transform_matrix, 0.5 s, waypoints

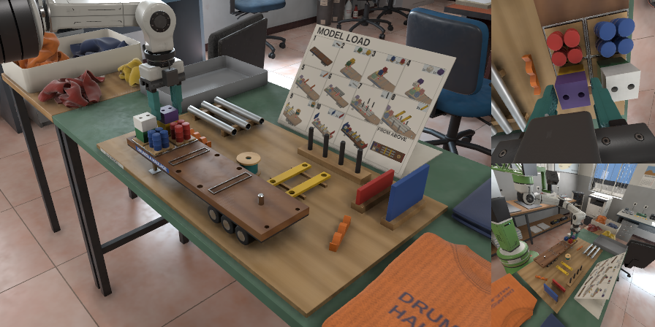R 769 113 136, 0 0 -100, -95 31 0, 50. Base. Camera -16 -607 606, 73 46 -51, 52 -85 -2
matrix: -0.311 -0.950 -0.002 0.769 -0.950 0.311 -0.003 0.113 0.003 0.001 -1.000 0.136; gripper: 0.050
base: 0.000 0.000 0.000

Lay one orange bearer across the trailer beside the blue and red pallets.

matrix: -0.319 -0.948 0.000 0.787 -0.948 0.319 -0.002 0.110 0.002 -0.001 -1.000 0.173
